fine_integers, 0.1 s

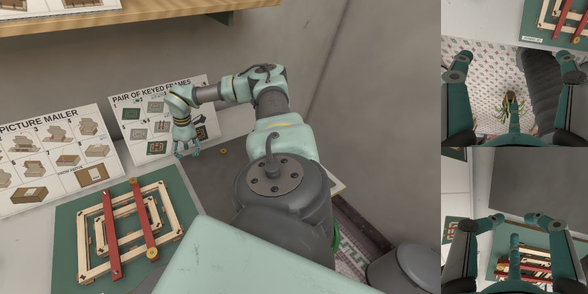R 414 -538 102, 0 0 -100, -63 78 0, 40, tips 0 -28 146, 24 14 147, -24 15 146. L 444 85 345, 0 0 -100, 0 -100 0, 142, tips 0 82 147, 71 -41 147, -71 -41 147. Base. Head -65 44. Camera 60 -77 685, 30 -65 -70, -91 -42 0
41410,-53809,10151,-10417,29599,-52,4035,0,-2809,14610,2429,1387,14683,-2444,1457,14644,44385,8499,34540,-31405,-12,32,14210,0,8201,14657,7110,-4104,14653,-7109,-4103,14653,0,0,0,-11414,7717

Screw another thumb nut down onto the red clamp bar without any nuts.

37579,-59265,10124,-14315,27915,-22,4008,0,-2852,14605,2421,1375,14688,-2431,1506,14641,44392,8494,34540,-31412,-11,41,14210,0,8201,14656,7110,-4105,14652,-7109,-4103,14653,10,-11,-4,-11410,7718
